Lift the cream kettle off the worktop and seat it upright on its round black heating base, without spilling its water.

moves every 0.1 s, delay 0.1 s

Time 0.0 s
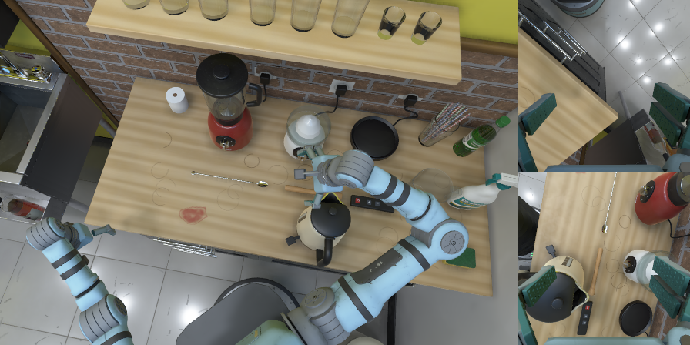C571 R534704317473594523497475597120e597671274 L378747279500600500418500443120e411708232

hold
R500497500e500497500 L500497500
R500491500e500491500 L500491500e500491500
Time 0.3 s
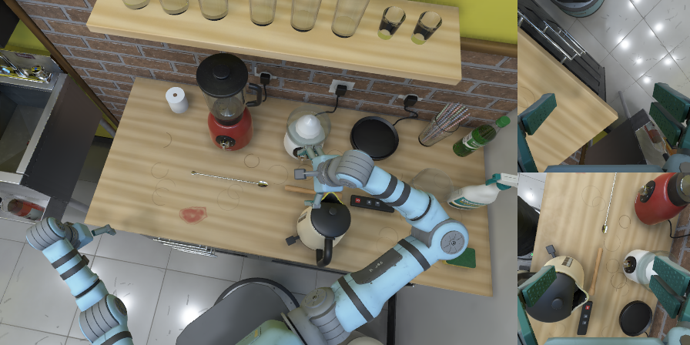C571 R534704317473594523497475597120e597671274 L378747279500600500418500443120e410708232

R500483500e500482500 L500483500e500483500
R500476499e500471497 L500476499e500478500
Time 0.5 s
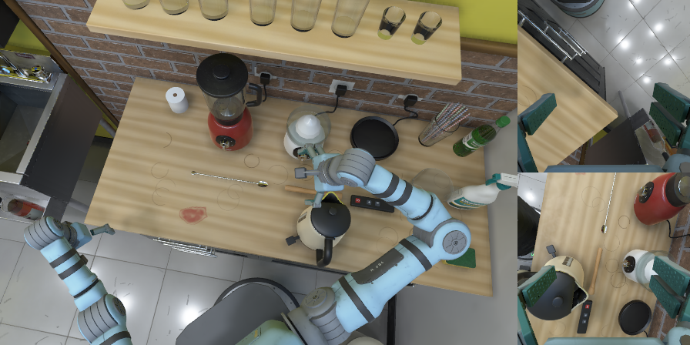C571 R534701317473594523497475597120e597669274 L378745279500600500418500443120e410707232

R499473499e499464494 L500473499e500476500
R499475499e499470496 L500476499e500477500
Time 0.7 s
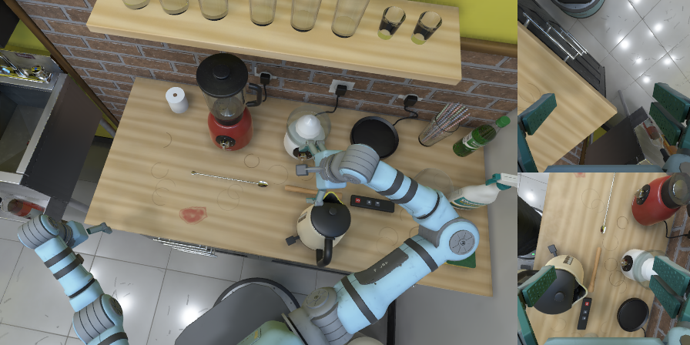C571 R534696317473594523496476597120e597663273 L378739279500600500418500443120e410702232

R499479500e500481501 L500480500e500480500
R500480501e500483502 L500481500e500479500
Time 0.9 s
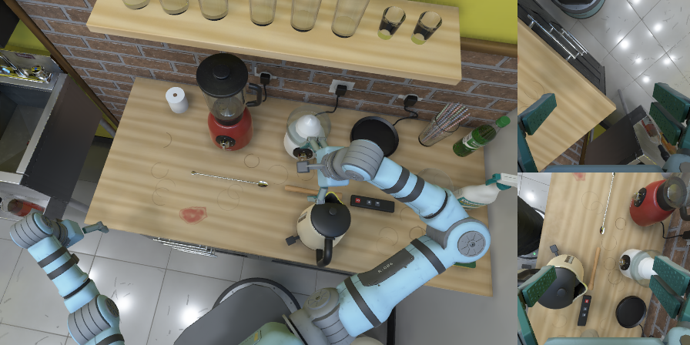C571 R534689317473594523497475597120e597654272 L378733279500600500418500443120e410695232

R500482501e500485503 L500482501e500480500
R500486500e500496507 L500486500e501483499
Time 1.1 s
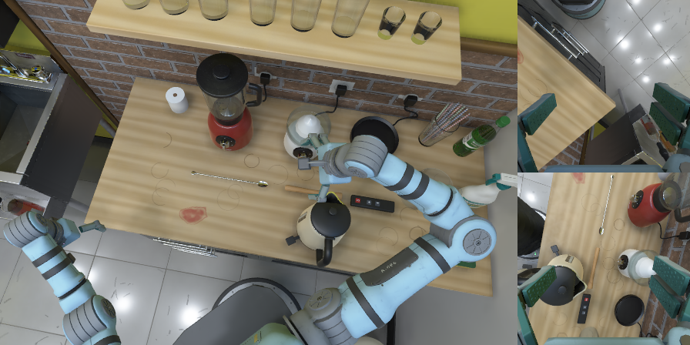C571 R534685317473594523497476597120e597650273 L378729279500600500418500443120e410690232

Re500503507
R499499500
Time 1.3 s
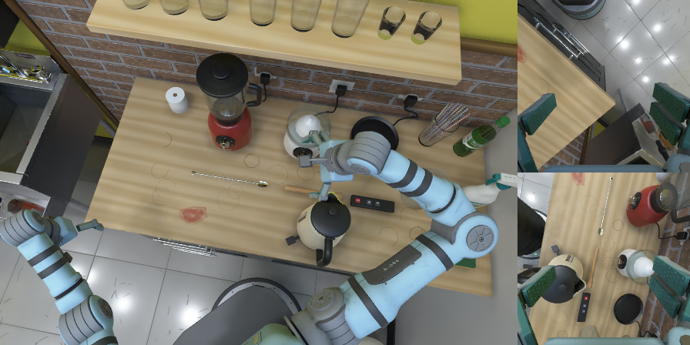C571 R534683317473594523497475597120e597651275 L378727279500600500418500443120e411688232

hold
hold
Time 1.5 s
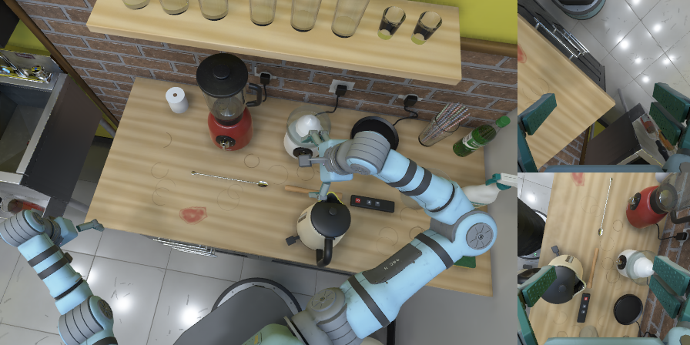C571 R534684317473594523497476597120e597651275 L378727279500600500418500443120e411688232

hold
R502504502497502501460
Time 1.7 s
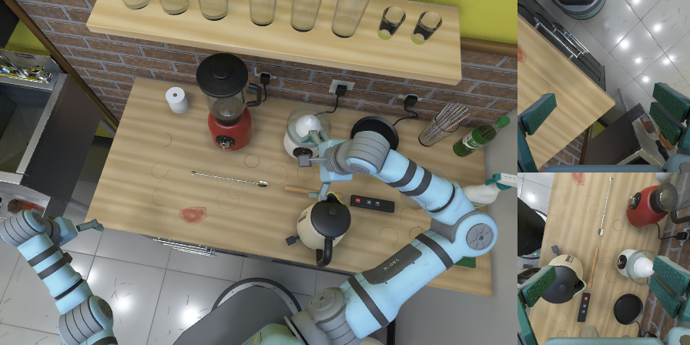C571 R534684317473594523497476597120e597650274 L378727279500600500418500443120e411688232

R503511506493505502460
R504518510489508503460
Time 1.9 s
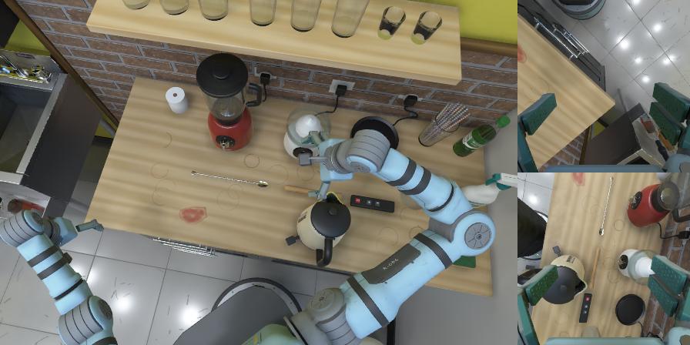C571 R534685318473594520499479598111e597652275 L378727278500600500418500443120e411688232

R505523512487511503460
R506526513486512504466
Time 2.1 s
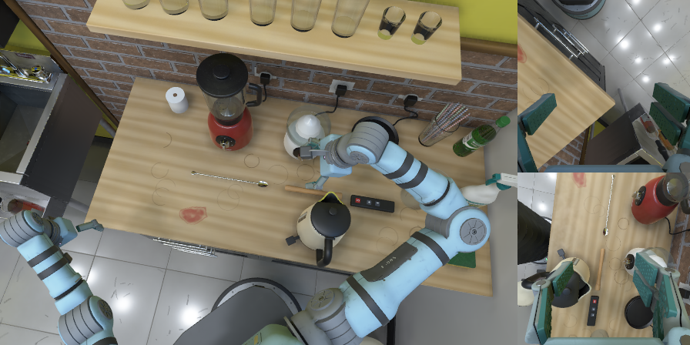C571 R535690320471595513506488599073e596654276 L378727279500600500418500443120e411688232

R506526511486511504500
R507525509487511505500
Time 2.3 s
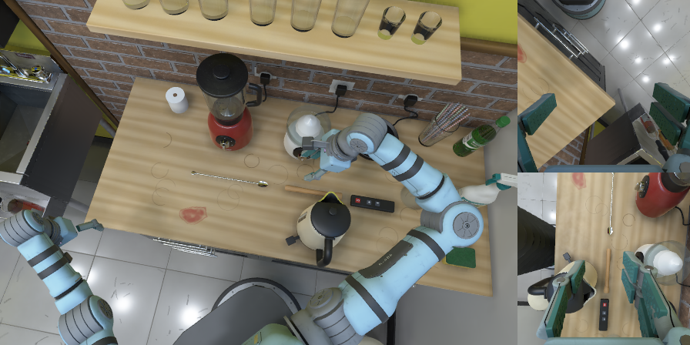C571 R536696323469595505514499599050e596656278 L378727279500600500418500443120e411688232

R508524508487512505500e498517506
R509525507487512505500
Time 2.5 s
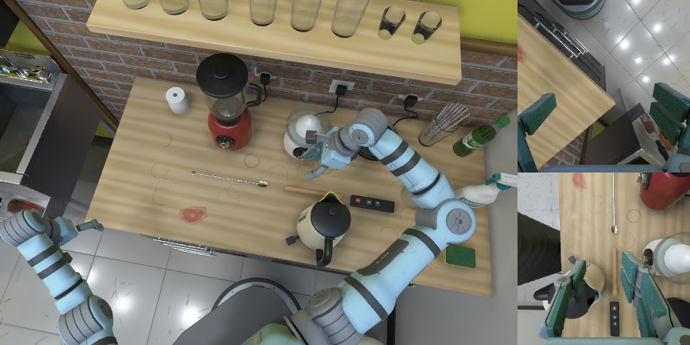C571 R538702325464593497524513596050e595662281 L378727279500600500418500443120e410688232

R511525506487512504500e499509504
R512523505487512504500e500515502
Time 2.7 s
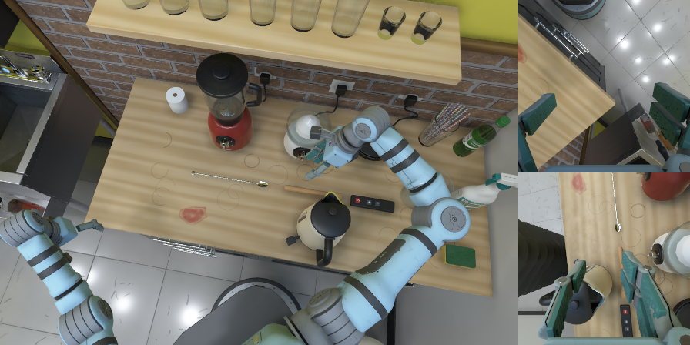C571 R540707326461592492529521593050e595663281 L378727279500600500418500443120e410688232

R514523504487513504500e499513503
R516521502487512504500e500503500
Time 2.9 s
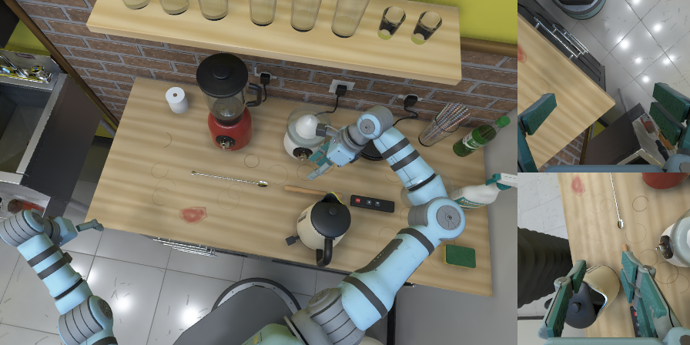C571 R543712327456589486537532588050e594666282 L378727279500600500418500443120e411688232

R519520501487512503500e500497500
R520516499487513503500e499495501
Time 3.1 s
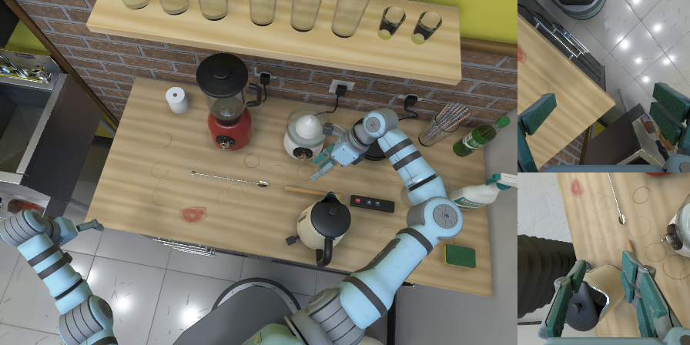C571 R547717328452586481543542580050e594668282 L378727279500600500418500443120e411688232

R521515498487513503500e500499499
R522513497488513503500e498500502
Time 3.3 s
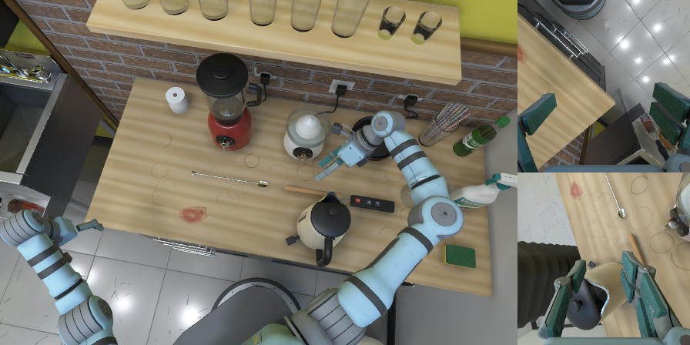C571 R552721327446581477550553568050e594668282 L378727279500600500418500443120e411688232

R524511495488513503500e499501501
R525509494488513503500e499501501
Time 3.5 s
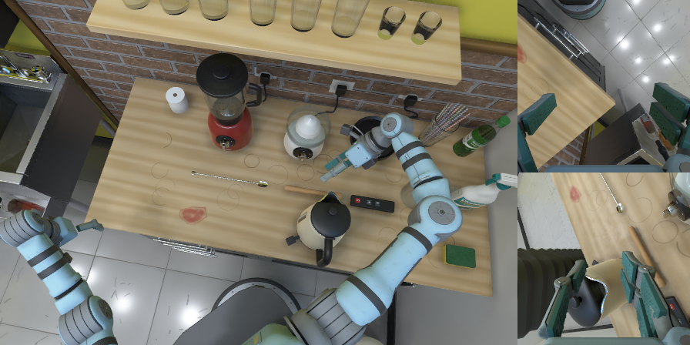C571 R556723327442578476554559561050e594668282 L378727279500600500418500443120e411688232

R526508493488513503500e500504500
R525507492488513503500e500504500
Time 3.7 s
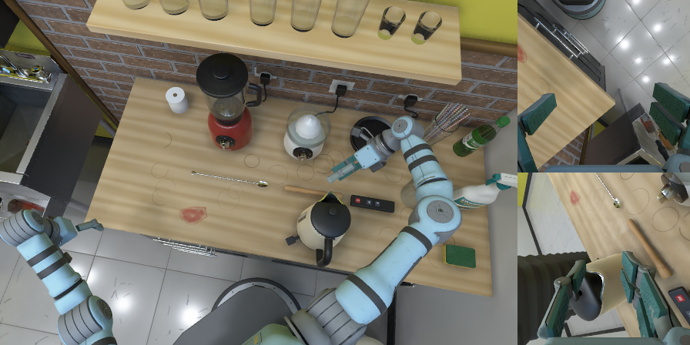C571 R563725325436573475558567546050e594669281 L378727279500600500418500443120e411688232

R525504490488513503500e500506500
R525502489488513504500e501504498 L500499500
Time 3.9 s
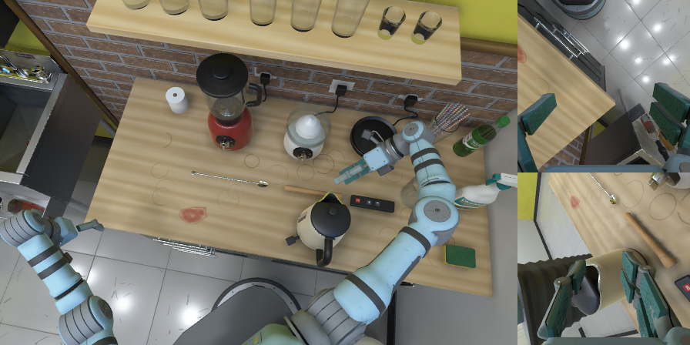C571 R568726324432569476560572534050e594670281 L378727279500600500418500443120e411688232

R524503487488514504500e502506497
R522503485488514504500e502506498
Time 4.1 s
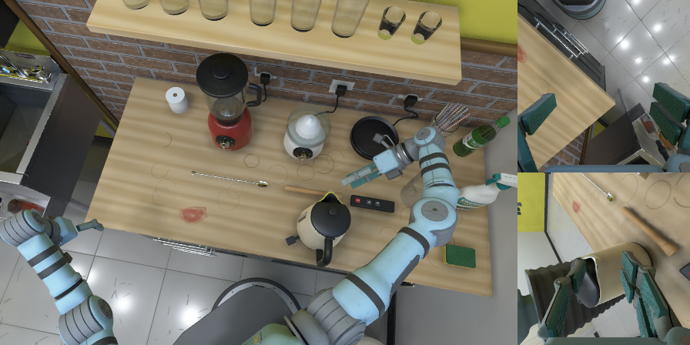C571 R572727322428565477561575525050e595671281 L378727279500600500418500443120e410688232

R521504482487513504500e503505496
R520505480487513504500e503507495
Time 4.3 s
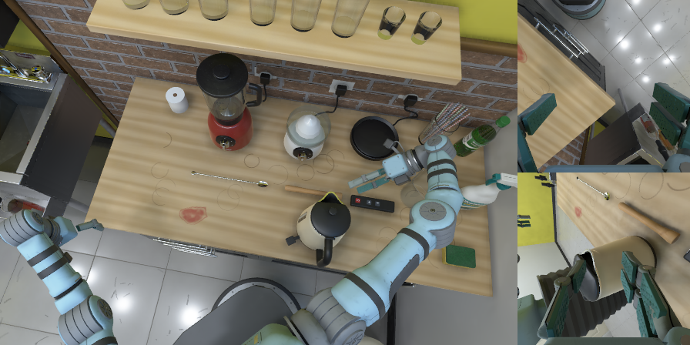C571 R577728319423561480560579512050e595672280 L378727279500600500418500443120e411688232

R517505480487513504500e505509492
R516506478487512504500e508510488
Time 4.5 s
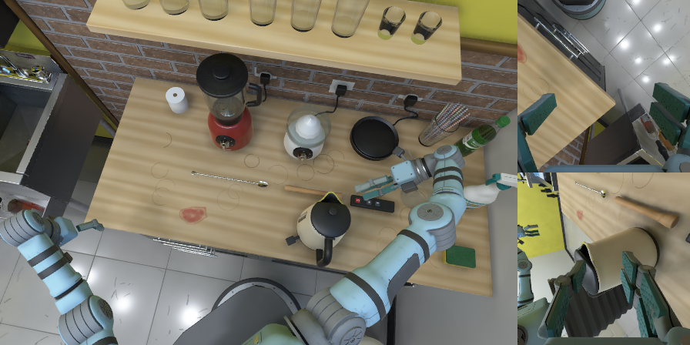C571 R582729315420557482558581498050e596674279 L378727279500600500418500443120e411688232

R514508475486511504500e509511486
R512508474486511504500e508510486
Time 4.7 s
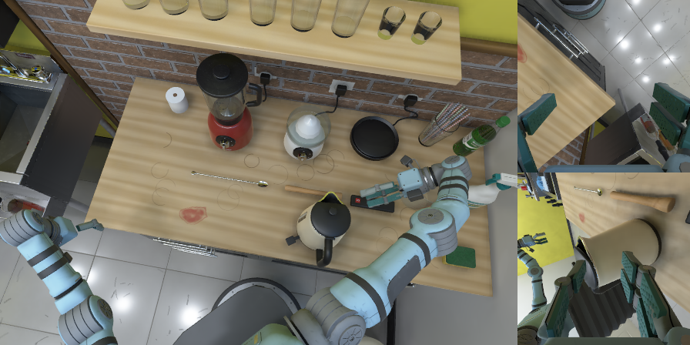C571 R586731309416552485554582482050e598677275 L378727279500600500418500443120e411688232

R510509473485511504500
R508509472485510505500
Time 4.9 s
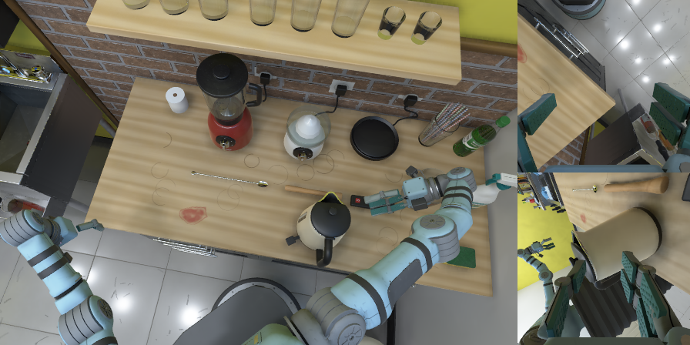C571 R589733303413548487549581469050e600680272 L378727279500600500418500443120e411688232

R506510470485510506500
R503510470485510506500
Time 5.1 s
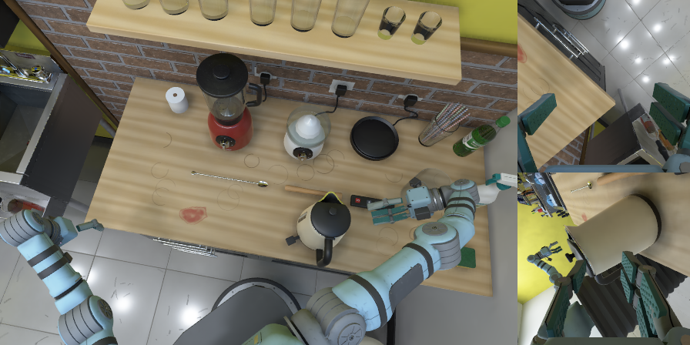C571 R590735297410543490543579456050e602683268 L378727279500600500418500443120e411688232

R500510470485509506500
R496510470485508507500
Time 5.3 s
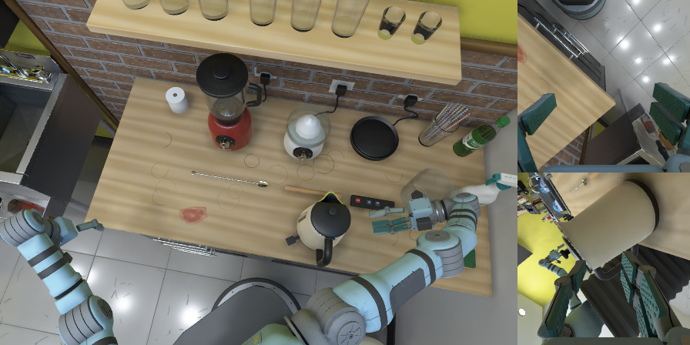C571 R590737292408539491537576447050e603683266 L378727279500600500418500443120e411688232

R493510469485508508500
R490510469486507509500
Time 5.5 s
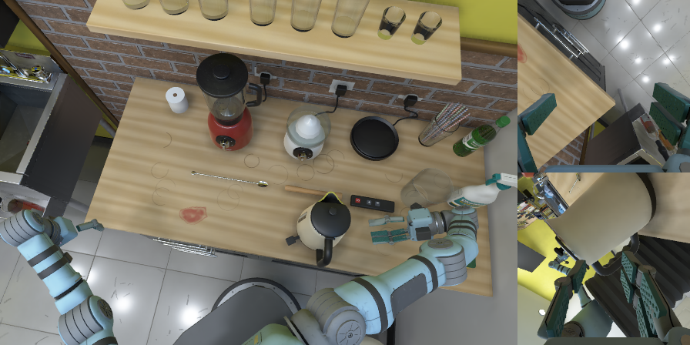C571 R589739284405531494527571434050e605685259 L378727279500600500418500443120e411688232

R487510470486507510500
R483510472486507510500
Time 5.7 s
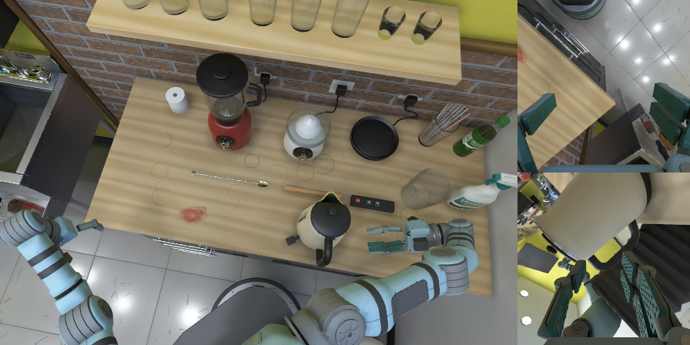C571 R586742278403523497517565426050e606688254 L378727279500600500418500443120e411688232

R481509474486506509500
R479509475486506510500
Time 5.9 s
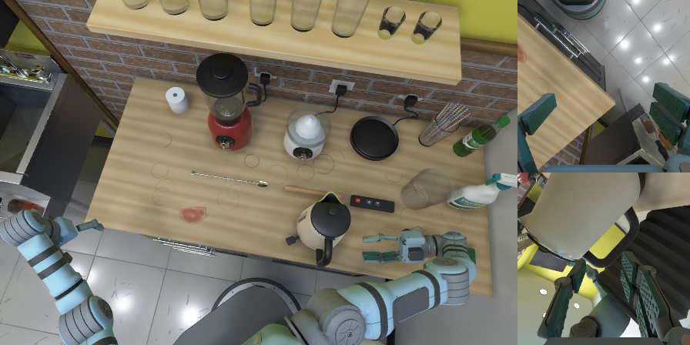C571 R583743273401517500511560421050e606689251 L378727279500600500418500443120e411688232

R477509477486506510500
R475509480486506510500
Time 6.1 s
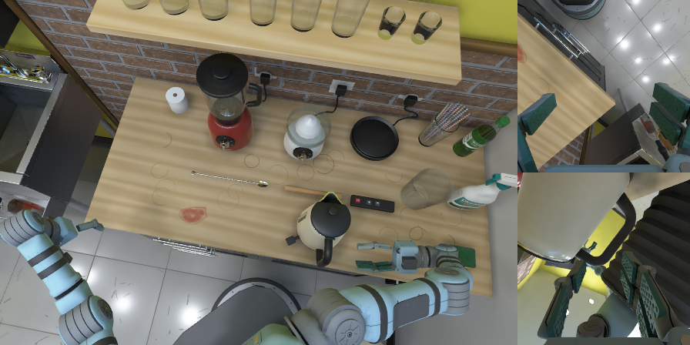C571 R579745268400509503502552414050e607691246 L378727279500600500418500443120e411688232

R475508482486506509500
R479507486488505507500
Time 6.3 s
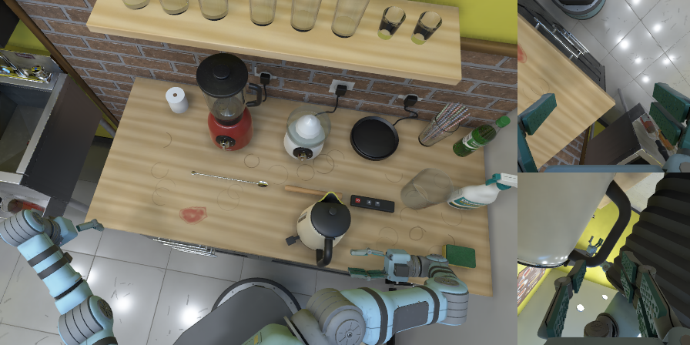C571 R573747264400502508494542410050e606694241 L378727279500600500418500443120e411688232

R484505491491503505500
R491503496496501503500
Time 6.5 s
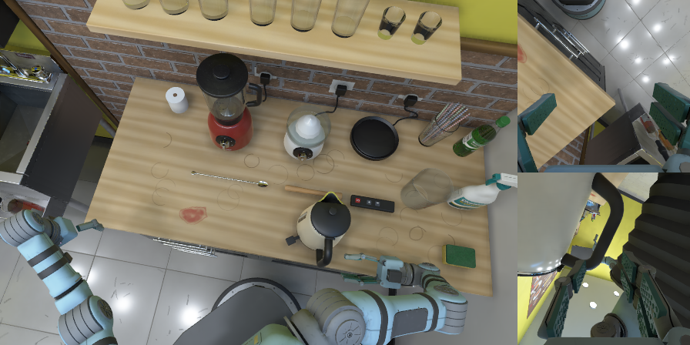C571 R569749261401498512488534407050e606696236 L378727279500600500418500443120e411688232

hold
hold
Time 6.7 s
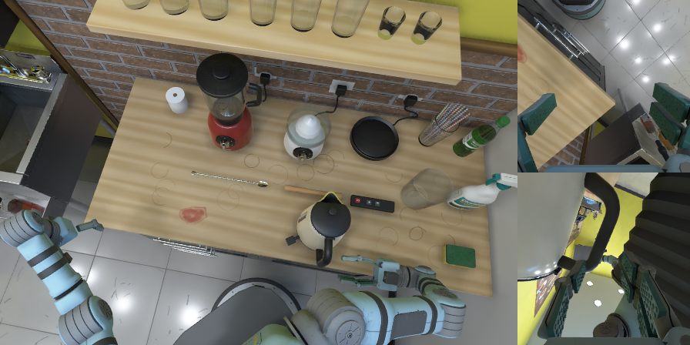C571 R567749261401496512487532406050e605698235 L378727279500600500418500443120e411688232

hold
R492500505
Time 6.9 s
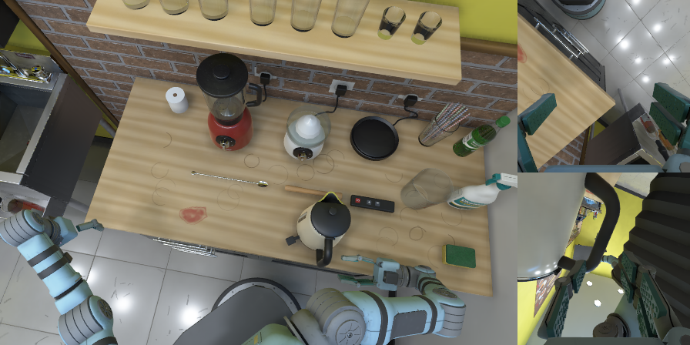C571 R568749261401496512487532406050e605698235 L378727279500600500418500443120e411688232

R483500509
R475499510499500500500
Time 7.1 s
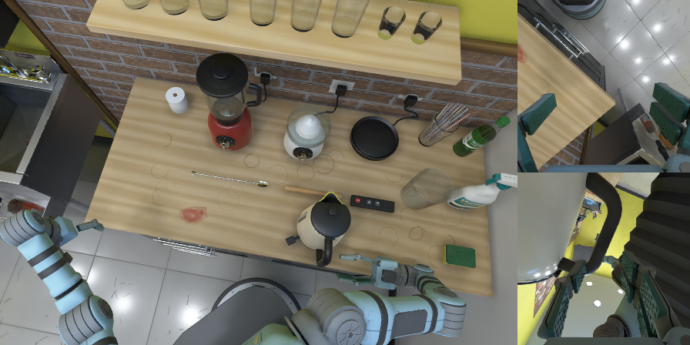C571 R565749262401496512487532406050e605697235 L378727279500600500418500443120e411688232

R471499508
R473499506
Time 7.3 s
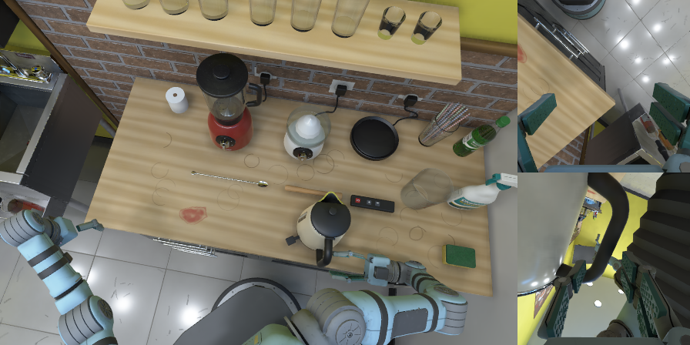C571 R559749264401496512487531406050e606696236 L378727279500600500418500443120e411688232

R476500504
R480500503
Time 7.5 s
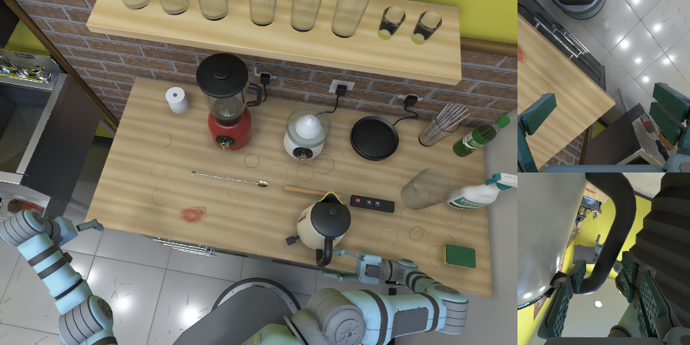C571 R554749265401496512487531406050e606696236 L378727279500600500418500443120e411688232

R484500502
R488500501
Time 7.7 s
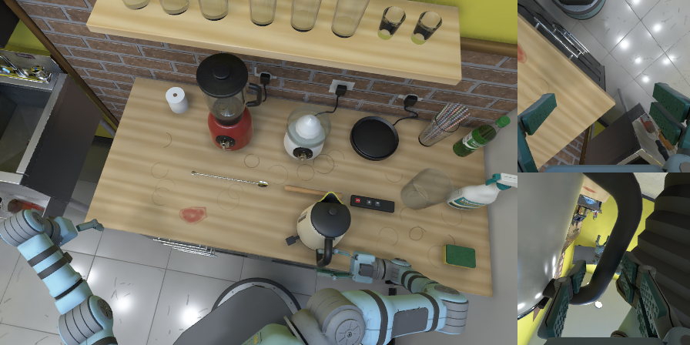C571 R549749266401496512487531406050e606696236 L378727279500600500418500443120e411688232

R492500501
hold
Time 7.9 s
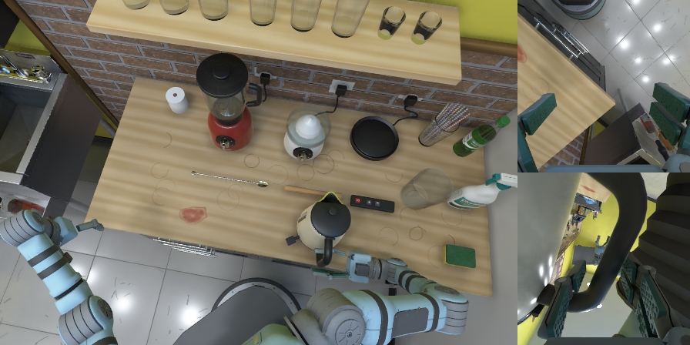C571 R547749266401496512487531406050e606696236 L378727279500600500418500443120e411688232

hold
hold
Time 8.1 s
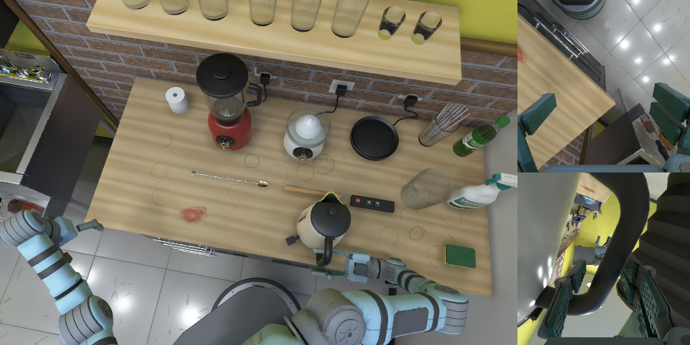C571 R547749266401496512487531406050e606696237 L378727279500600500418500443120e411688232

R500500499500501500460
R500500499500501500460
R500499500500500500460
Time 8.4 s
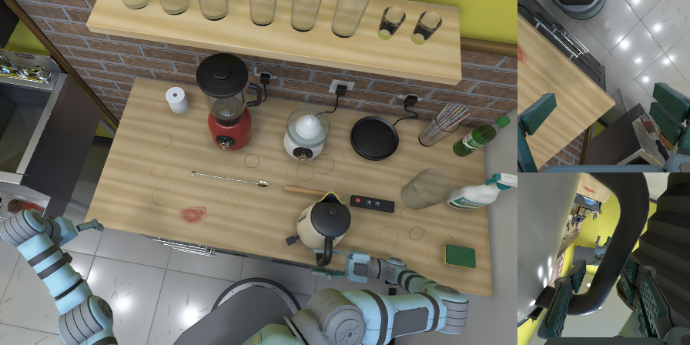C571 R547749266401496513487531406049e606695236 L378727279500600500418500443120e411688232

R500499500500499500463
hold
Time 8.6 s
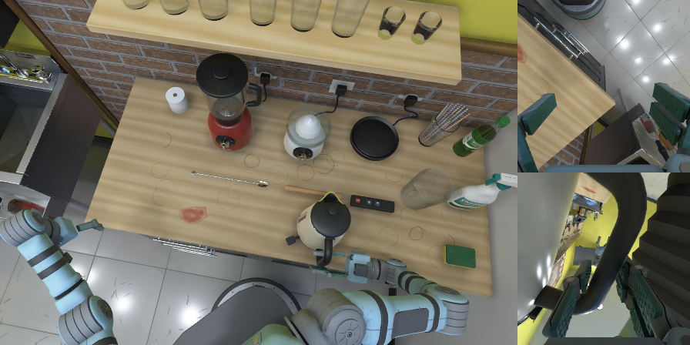C571 R547749266401496513487530405034e606695236 L378727279500600500418500443120e411688232

R499498500
R499496500503498500500
